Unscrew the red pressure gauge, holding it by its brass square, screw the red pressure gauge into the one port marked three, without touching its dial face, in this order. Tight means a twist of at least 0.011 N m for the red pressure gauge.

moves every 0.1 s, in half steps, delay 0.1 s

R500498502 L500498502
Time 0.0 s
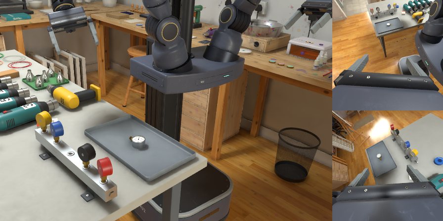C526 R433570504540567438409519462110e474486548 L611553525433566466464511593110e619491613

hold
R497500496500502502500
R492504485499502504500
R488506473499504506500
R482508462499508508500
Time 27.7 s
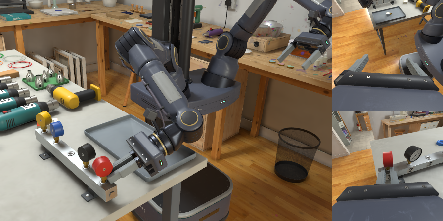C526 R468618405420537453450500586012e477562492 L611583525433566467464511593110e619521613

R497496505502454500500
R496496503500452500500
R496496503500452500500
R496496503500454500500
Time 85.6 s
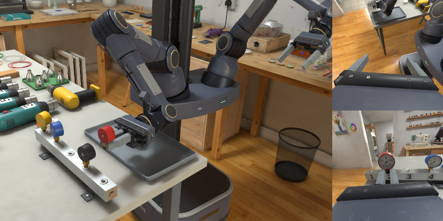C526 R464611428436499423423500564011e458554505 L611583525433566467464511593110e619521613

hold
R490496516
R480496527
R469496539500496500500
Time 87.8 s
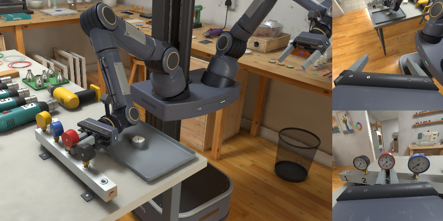C526 R440617431446500416416500554011e448551515 L611583525433566466464511593110e619521613

R500500502
R500500502
hold
hold
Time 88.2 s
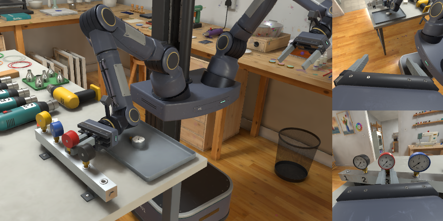C526 R440617430446499416416500554011e448552514 L611583525433566466464511593110e619521613

R501498504500508500500
R499498504500516500500
R498498502500524500500
R498498502500530500500
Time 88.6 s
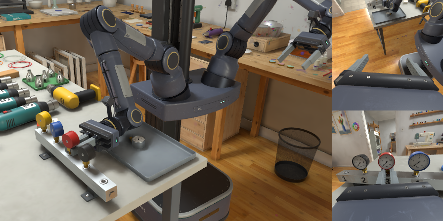C526 R440617430441499419419500559011e448553513 L611583525433566466464511593110e619521613

R498498502498534500500
R498498502498534500500
R499498504500534500500
R499498504500532500500
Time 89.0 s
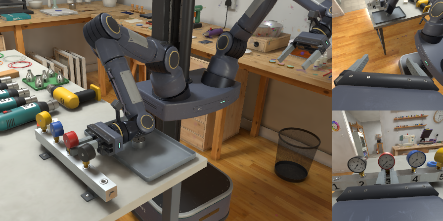C526 R440617431423499437437500577011e452558506 L611583525433566466464511593110e619521613

R499498504498534500500
R499498504498534500500
R499498504500534500500
R499498504500532500500
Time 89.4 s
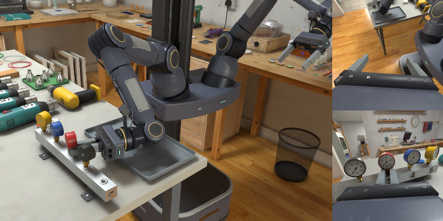C526 R440617431409499459459500591011e457564500 L611583525433566466464511593110e619521613

R499498504498532500500
R499498504498532500500e538524472
R499498504500528500500e543512476
R499498504500522500500e538508480
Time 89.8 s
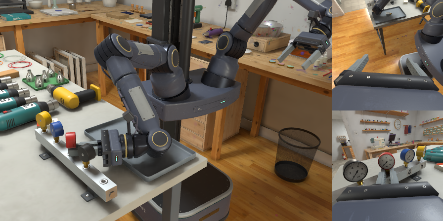C526 R440617431402499482482500598011e463570494 L611583525433566466464511593110e619521613

hold
R499496504e516492496
Re516488498
R499494504
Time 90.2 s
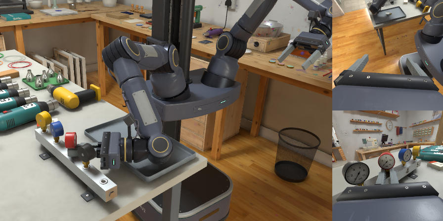C526 R440617431400500492492500600011e468570491 L611583525433566467464511593110e619521613

hold
hold
R501496504e508498497
R501498504498502500517e514496496
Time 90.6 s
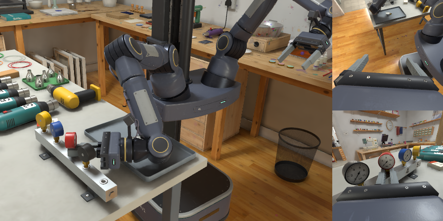C526 R440617431400500492492500600011e469569491 L610583525433566467464511593110e619521613

hold
R501498504500500502500
hold
hold
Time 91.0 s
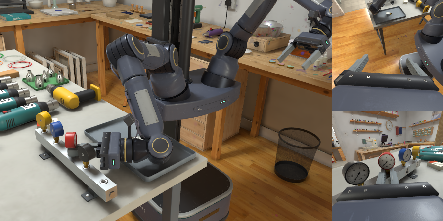C526 R440617431400499492492500600016e471568491 L611583525433566466464511593110e619521613

hold
hold
R510496503
R519496503e518496495
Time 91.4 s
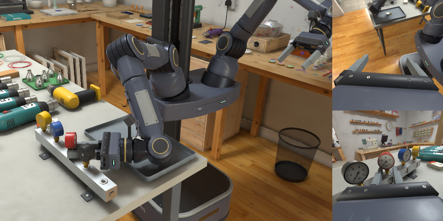C526 R440617432400499492492500600028e471569491 L611583525433566467464511593110e619521613

R525496502500496500500e522490497
R525496504500492498500e518484499
R519496507499484494500
R514496510501472492489
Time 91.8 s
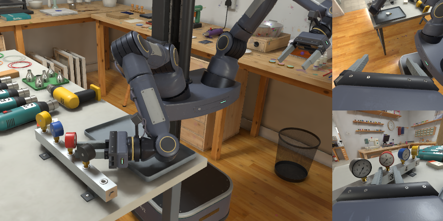C526 R445617432401500487487500599028e475566491 L611583525433566467464511593110e619521613

R506494511503456490500
R500496512506442485500
R494498515508436485500
R494498513508434485500
